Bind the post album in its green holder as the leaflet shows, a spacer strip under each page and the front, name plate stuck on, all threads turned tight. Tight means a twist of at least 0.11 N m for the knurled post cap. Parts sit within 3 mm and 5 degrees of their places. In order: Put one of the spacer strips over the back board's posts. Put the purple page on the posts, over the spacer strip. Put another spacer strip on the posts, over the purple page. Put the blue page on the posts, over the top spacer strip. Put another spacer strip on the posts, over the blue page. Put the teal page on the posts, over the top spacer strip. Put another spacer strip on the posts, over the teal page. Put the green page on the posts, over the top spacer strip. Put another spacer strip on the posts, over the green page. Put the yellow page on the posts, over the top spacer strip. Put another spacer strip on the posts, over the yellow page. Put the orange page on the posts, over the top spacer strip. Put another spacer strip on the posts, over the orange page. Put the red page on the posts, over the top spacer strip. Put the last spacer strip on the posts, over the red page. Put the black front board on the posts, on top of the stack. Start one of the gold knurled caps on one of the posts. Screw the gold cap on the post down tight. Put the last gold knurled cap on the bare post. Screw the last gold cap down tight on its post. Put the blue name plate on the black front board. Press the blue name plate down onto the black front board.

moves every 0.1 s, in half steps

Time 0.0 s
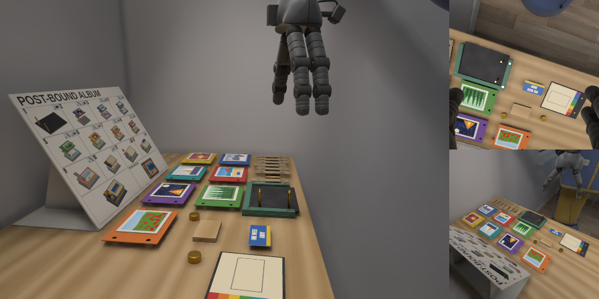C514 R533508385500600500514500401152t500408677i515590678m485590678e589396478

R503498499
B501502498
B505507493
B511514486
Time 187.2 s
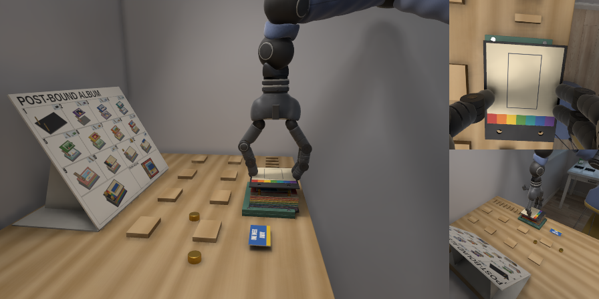C514 R531551419501600499599499489078t500450677i515551678m485551678e617437477

R500500489
R501502494
R502504496
R501504498
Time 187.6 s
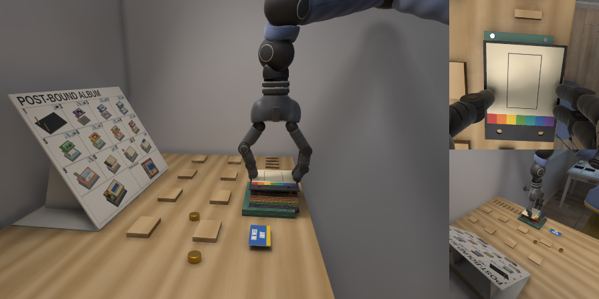C514 R530552419501600499599499489078t500450677i515551678m485551678e616437477

R501506498
R502506496
R502506496
R501506498
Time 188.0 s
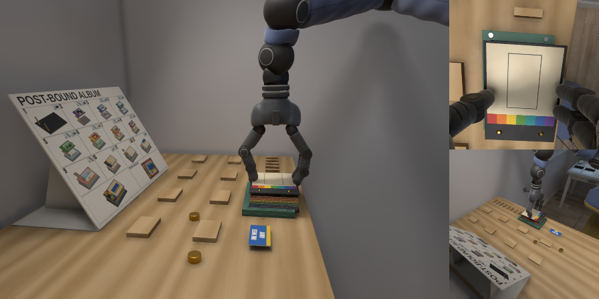C514 R531554419501600499599499489078t500450677i515551678m485551678e615438478

R499506497
R499502497
hold
R502498496
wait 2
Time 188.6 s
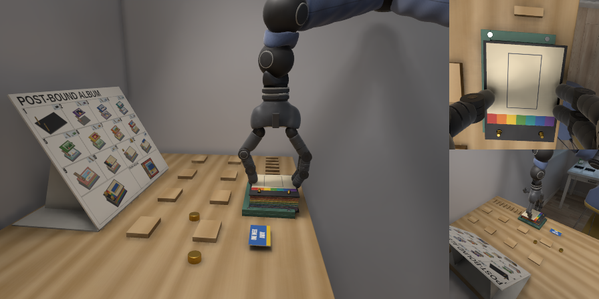C514 R530555419501600499599499489078t500450677i515551678m485551678e615439478

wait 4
R503498497
hold
R501496498
hold
Rt500504500i500497500m500496500
Rt500501500i500501500m500501500
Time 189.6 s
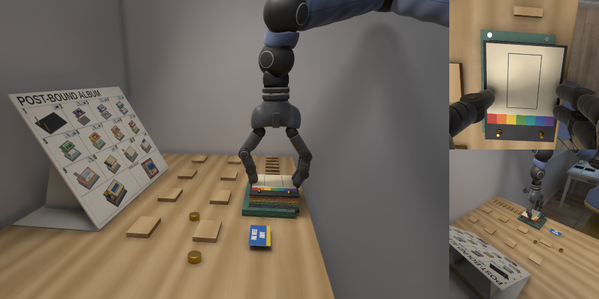C514 R531555419501600499599499489078t500450677i515551678m485551678e615439478

Rt500498500i500502500m500502500
Rt500497500i500503500m500503500
Rt500494500i500504500m500504500
hold
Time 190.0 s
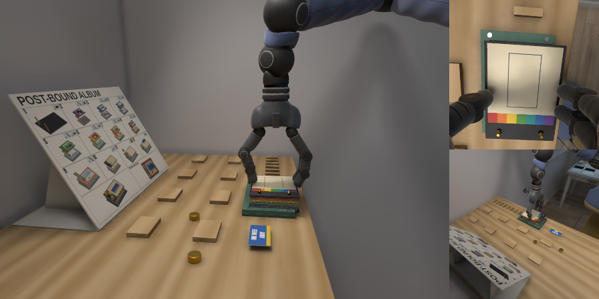C514 R531555419501600499599499489083t500447677i515553678m485553678e615439478

hold
hold
hold
hold
R493480492t500508500i500492500m500492500e494486493
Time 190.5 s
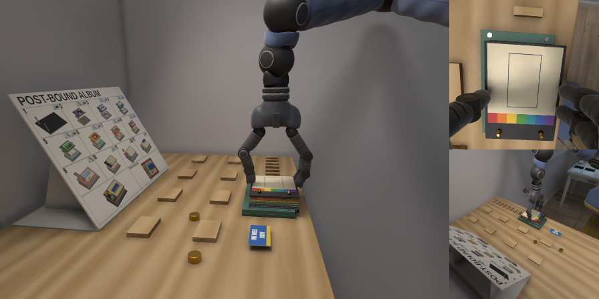C514 R531555419501600499599499489088t500444677i515555678m485555678e615439478

R482466487500498500500t500512494i500488494m500488494
R460468476502488501500t500512493i500488493m500488493
R445482467500476500500t500511488i500488485m500488485
R439492466500470500500t500512486i500488486m500488486
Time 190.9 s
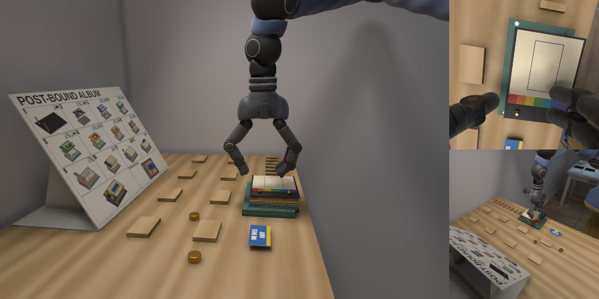C514 R523550414501600500600499498060t500457669i515540671m485540671e607434474

R444496468500466500500t500510489i500489489m500489489
R451496472499464502500t500507494i500490496m500490496e448486479
R455496473499464502500i500494499m500494499
R455498473501464503500t500502500i500495500m500495500
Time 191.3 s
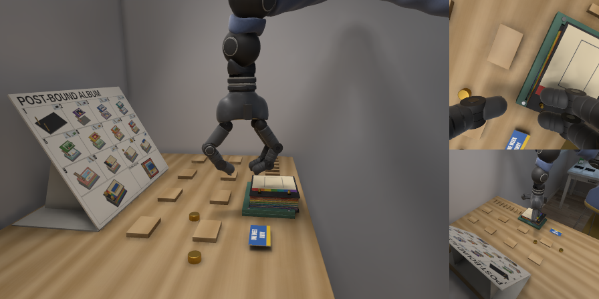C514 R512550409501600500597499523037t500469659i515528660m485528660e594430469

R455498473501464503500t500503500
R457498474499464502500t500498502i500499500m500499500
R457498474499464502500t500500499i500497499m500497499
R457500474499464502500t500504500i500499500m500499500
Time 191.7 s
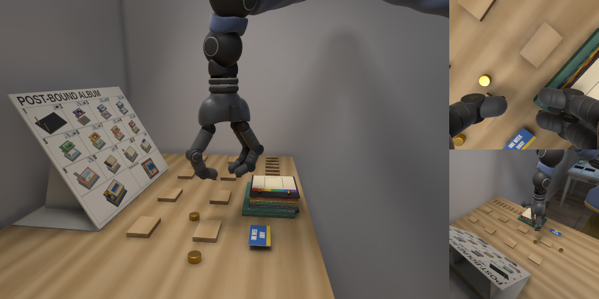C514 R502550404501600500587499549034t500469659i515525660m485525660e584429465

R455502473499464502500t500503499e458496477
R455512473499466502500t500505498i500498499m500498499e454498475
R455520473499466502500t500502500i500501500m500501500
R457532474499466502500
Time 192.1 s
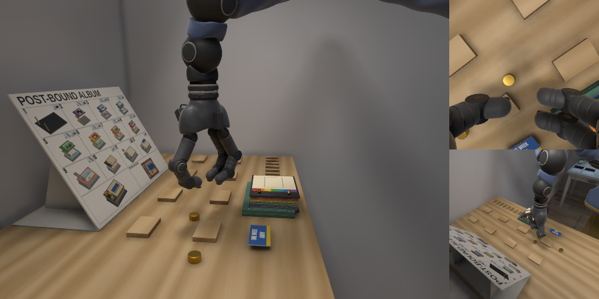C514 R491554398501600499569500572028t500474658i515524660m485524660e573428459

R462544477501470503500t500500501
R472546483501482503500
R483538488
R493520492
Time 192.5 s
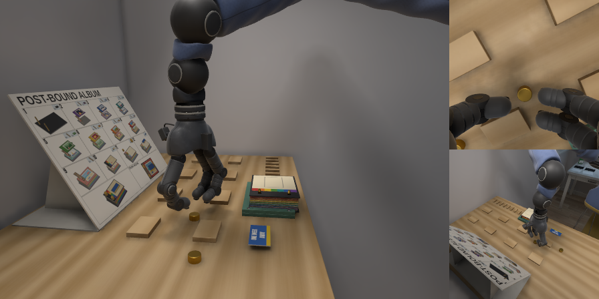C514 R485562395500600500561500579029t500474659i515525660m485525660e564433456

R500506496500500500500
hold
R501496498
R501498498
R501510498
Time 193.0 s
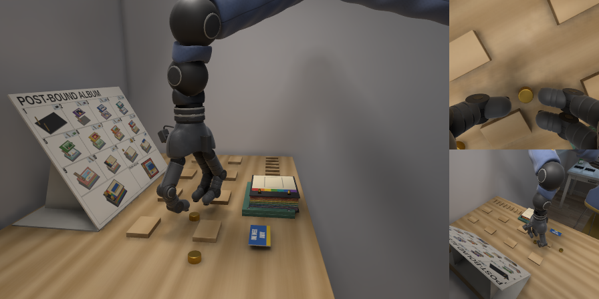C514 R485564395500600500561500579029t500474659i515525660m485525660e564434456

R501522498
R501528498
R501526498501500503500
R502522496
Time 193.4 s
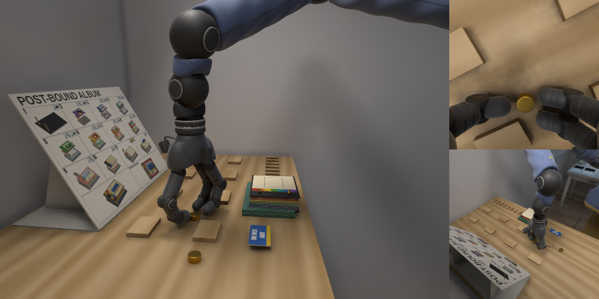C514 R485570395500600500561500579029t500474659i515525660m485525660e562437457

R502514496e496510500
R499506497
hold
hold
Rt500504501i500496501m500496501
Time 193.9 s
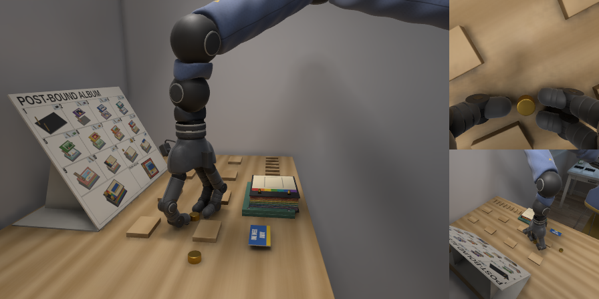C514 R485571395499600500561500579029t500474658i515525660m485525659e562438457

Rt500505501
Rt500505500i500496500m500496500
Ri500495500m500495500
Rt500502500i500495500m500495500
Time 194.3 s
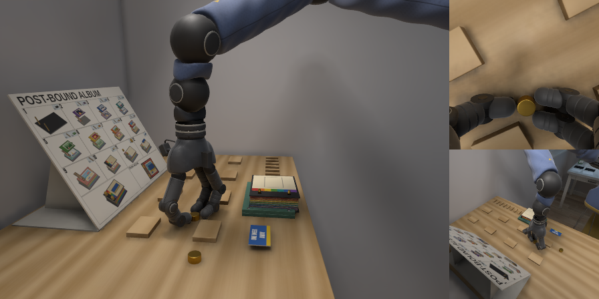C514 R485571395499600500561501579020t500479658i515521660m485521660e562438457

Rt500502500
Rt500503500i500496500m500496500
Rt500503500i500496500m500496500
Rt500504500i500496500m500496500
Rt500499500i500501500m500500501
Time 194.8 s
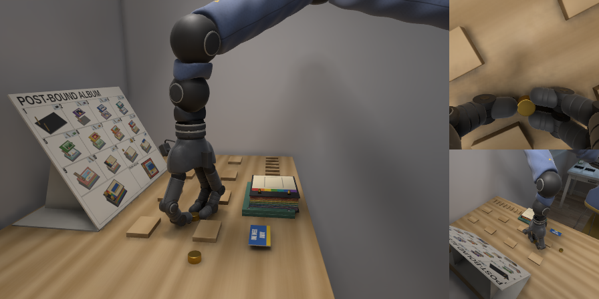C514 R485571395499600500561501579012t500481658i515516660m485516660e562438457

Rt500501499i500499499m500499499
Rt500503497i500498498m500497498
Rt500505497i500496498m500496498
R502488496t500505498
R502474496
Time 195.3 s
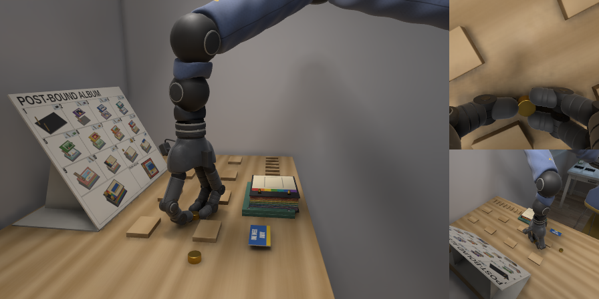C514 R485571395499600500561500579010t500482657i515515659m485515659e562438457

R501456498500496500500i500496499m500496499
R503444499500488500500t500504499
R511444500500476500500
R521452503500468500500t500505498m500495498e528466501
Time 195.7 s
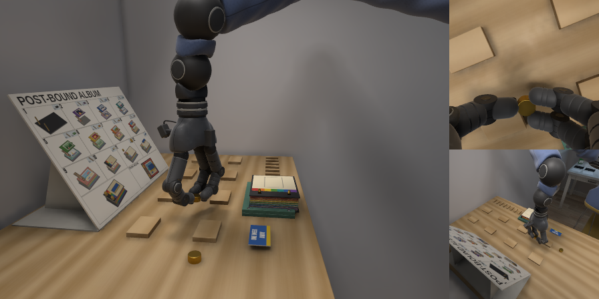C514 R486560395499600500550501586010t500482658i515515659m485515660e566432457

R530466507501462498500
R535474509501462498500
R537484510500462500500
R537488510500462500500
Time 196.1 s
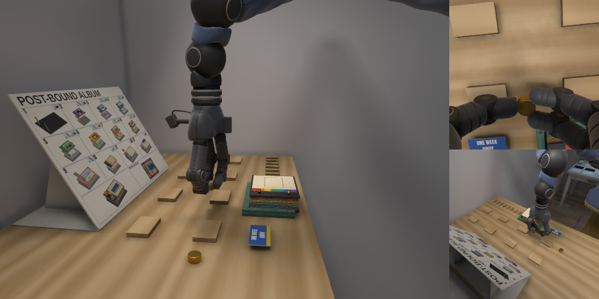C514 R494555398499600500524500597010t500482658i515515659m485515660e573427459

R537494510501462498500
R535496509501462498500
R535496509500462500500e532494512
R535496509500462500500e534494513
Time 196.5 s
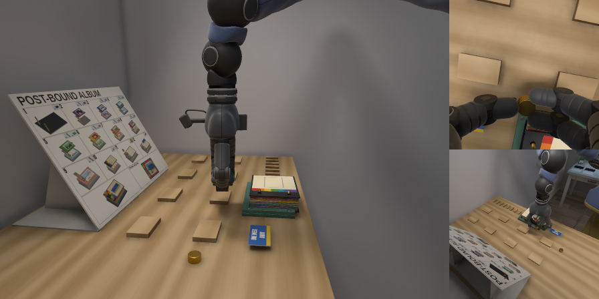C514 R500555400499600500499500600010t500482658i515515659m485515660e580425461

R536496507500462500500e535498516
R538498508499462497500e533500515
R537496510501462498500e533500515
R537498510500462500500e536498514
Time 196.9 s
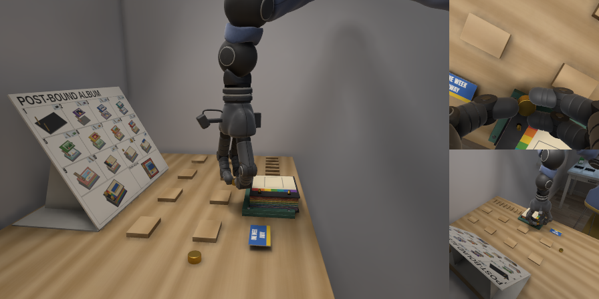C514 R509555403499600500467500595010t500482658i515515659m485515660e587424464

R539498511500462500500e540502518
R545496511501462498500e542504519
R549496513501464498500e545504518
R551498514500466500500e553506519
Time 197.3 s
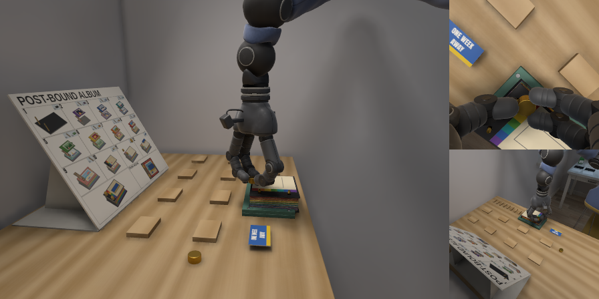C514 R519555406499600500443500582010t500482658i515515659m485515660e596424467

R549498513500478500500
R542498510
R523496504
R507496499
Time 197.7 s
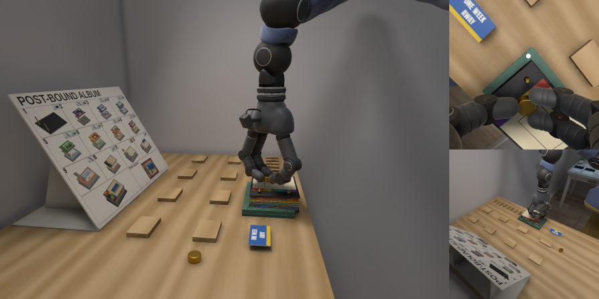C514 R526555408499600500437500578010t500482658i515515659m485515660e604425470

hold
R501498498
hold
hold
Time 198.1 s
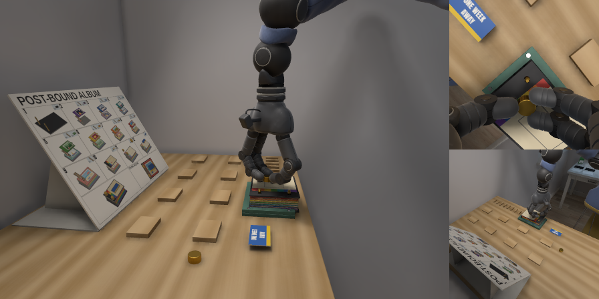C514 R526555409500600500438500578010t500482658i515515659m485515660e604425470

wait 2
R501496498
hold
R501498498
hold
R496498494
R490500489
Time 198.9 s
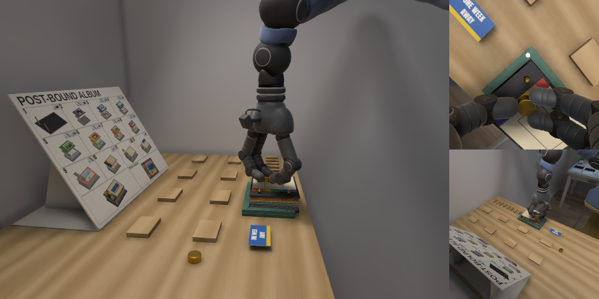C514 R526555408500600500438500578010t500482658i515515659m485515660e604425470

R483504484
R482504481
R483504484
R488502488
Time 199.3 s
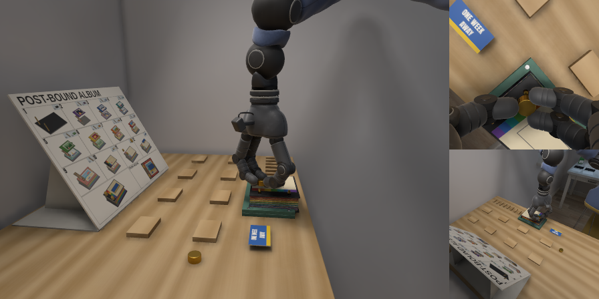C514 R522556406500600500438500578010t500482658i515515659m485515660e598425468

R493502490
R498502495
R500504496
R501504498
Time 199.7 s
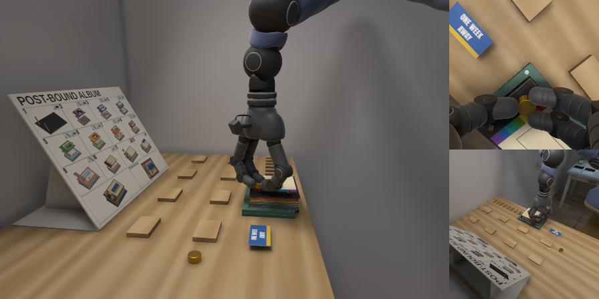C514 R521557405500600500438500578010t500482658i515515659m485515660e596425468

R501504498
R501504498t500504499i500495498m500494497
R502502496
R502502496
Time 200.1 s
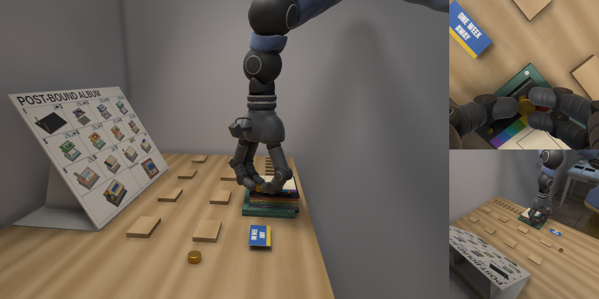C514 R521559405500600500438500578010t500482658i515514659m485515659e596426468

hold
hold
R500502496500516500500e499502502
R500502496500536500500
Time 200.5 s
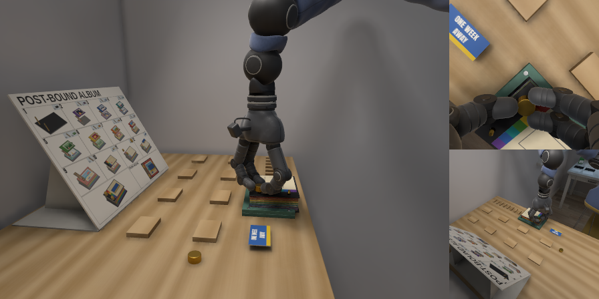C514 R521559405499600500444500583010t500482659i515514659m485515659e596426468

R500502496500564500500
R499502497500586500500e501516507
R499502497500596500500
R497500497500598500500e501514507
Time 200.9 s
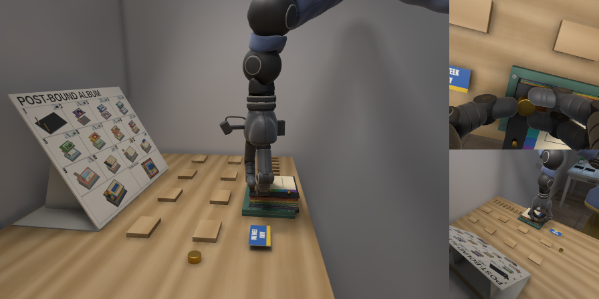C514 R520559405499600500503500600010t500482659i515514659m485515659e595427469

R497500497500600500500
R497502497500600500500e501514507
R498502499500600500500
R498500499500600500500e505518509
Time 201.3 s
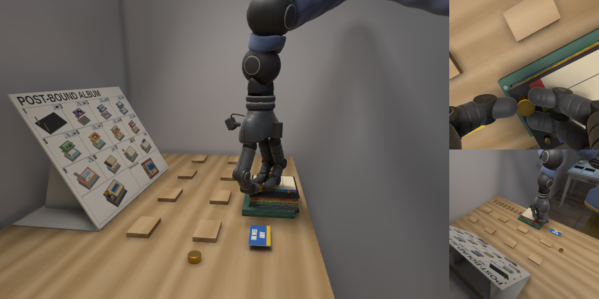C514 R520559405500600500569500573010t500482659i515514659m485515659e595429470

R498500499500600500500
R498500499500600500500e504514506
R498502499500600500500
R498502499500600500500t500506497m500495498e504512506
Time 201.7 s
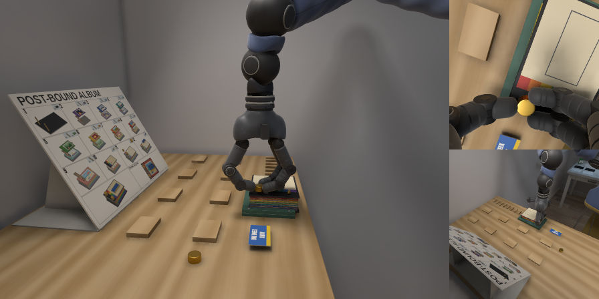C514 R520559405500600499600500507010t500482658i515514659m485515659e596432471

R500500500500600500500
R500500500502598501500
R500502500500600500500e504514506
R500500500500600500500
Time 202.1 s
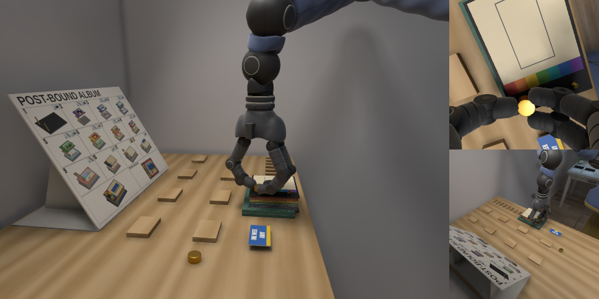C514 R520559405499600499579500439010t500482658i515514659m485515659e597433472

R500500500500600500500
R500500500500598500500e504516506
R503500499501598498500
R503500499501600498500e502512505
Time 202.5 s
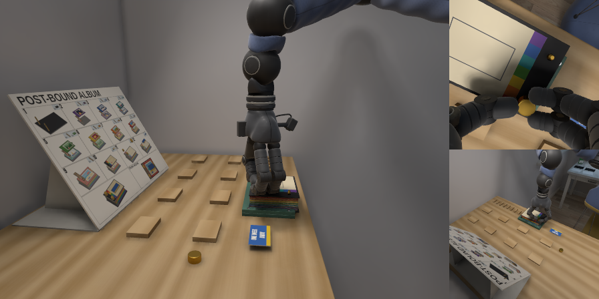C514 R520559406500600499519499402010t500482658i515514659m485515659e597436473

R503500499500600500500
R503500499502600501500e503512503
R501500498501598498500
R502500496501596498500e500510504
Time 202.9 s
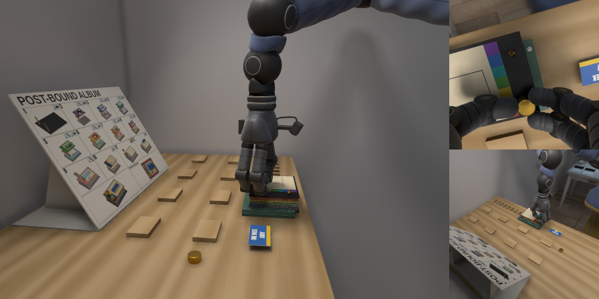C514 R521559406500600499449499414010t500482658i515514659m485515659e597437473

R502500496500596500500
R502500496500596500500e503510503
R502500496500596500500
R502500496501596498500
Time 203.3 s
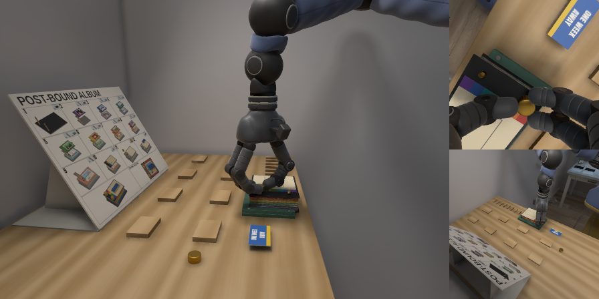C514 R521559405499600500409499459010t500482658i515514659m485515659e598439474

R502500496501594498500e500510504
R500500496500594500500
R500500496500594500500e501510503
R501500498500564500500
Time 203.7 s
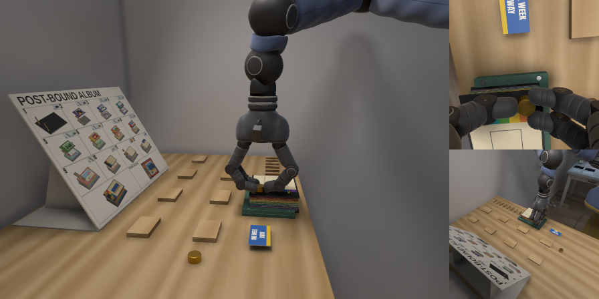C514 R521559405499600500405499532010t500482658i515514659m485515659e597440475

R501500498501528498500
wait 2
Rt500505498i500497499m500496499
Rt500502499i500499499m500498499
Rt500499500i500501500m500501500
Rt500498500i500502500m500502500
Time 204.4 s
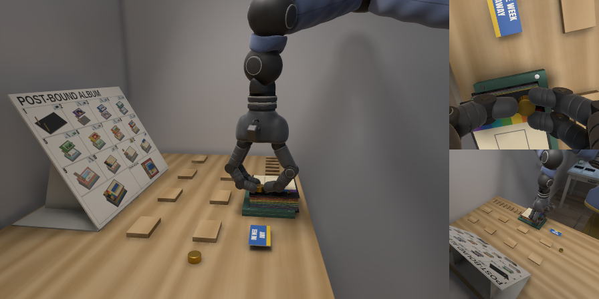C514 R521559405500600500407500538011t500481658i515514659m485515659e597440474

Rt500497500i500503500m500504500
Rt500497500i500503500
Ri500503500
Rt500499500
R502496496500498500500i500502500
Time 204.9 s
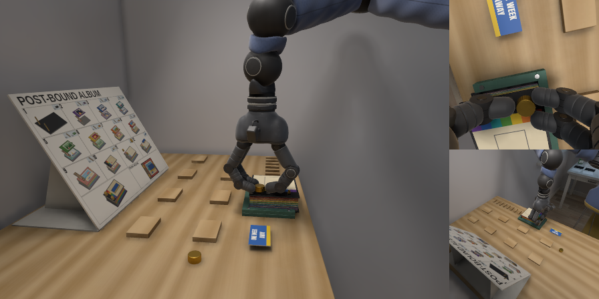C514 R521559405500600500407500538018t500478658i515518659m485519659e597440474

R502498496500486500500m500501501
R501498498500470500500i500502501
R500498500500444500500e504498500
R500498500500418500500
